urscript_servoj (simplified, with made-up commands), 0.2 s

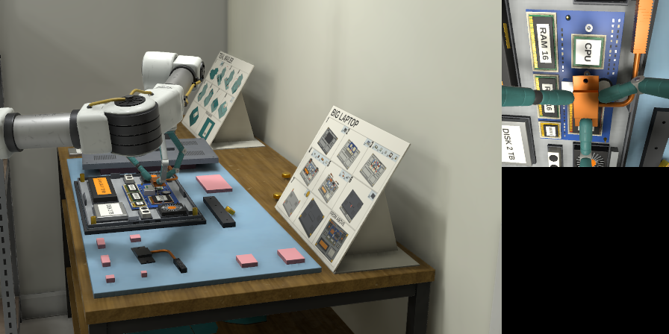R joints 109 26 -83 91 -85 101 -85, 563 -22 41, -5 -2 -100, 87 -49 -3, 30, tips 0 -21 167, 20 11 167, -18 11 167. Torso joints 163. Base. Camera 255 -1649 553, 31 91 -27, 95 -32 1
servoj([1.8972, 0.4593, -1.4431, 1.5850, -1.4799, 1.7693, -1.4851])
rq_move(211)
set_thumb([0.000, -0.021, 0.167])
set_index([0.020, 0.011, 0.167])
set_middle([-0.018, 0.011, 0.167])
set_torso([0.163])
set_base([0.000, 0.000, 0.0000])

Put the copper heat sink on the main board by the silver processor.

servoj([1.8963, 0.3695, -1.4430, 1.5283, -1.4796, 1.7569, -1.4250])
rq_move(233)
set_thumb([0.000, -0.017, 0.165])
set_index([0.014, 0.008, 0.163])
set_middle([-0.013, 0.009, 0.165])
set_base([0.000, 0.000, 0.0002])
